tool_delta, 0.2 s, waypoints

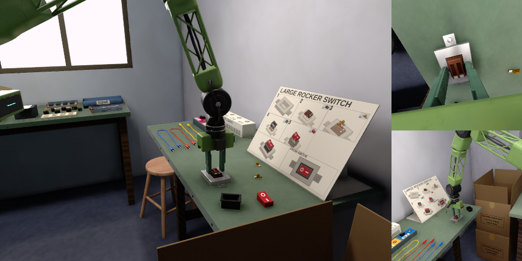R 57 398 808, -1 100 0, 94 1 35, 36. Base. Camera 422, -1 30 96, 100 2 0

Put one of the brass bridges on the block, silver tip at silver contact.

R496508487500500501500 B500500500
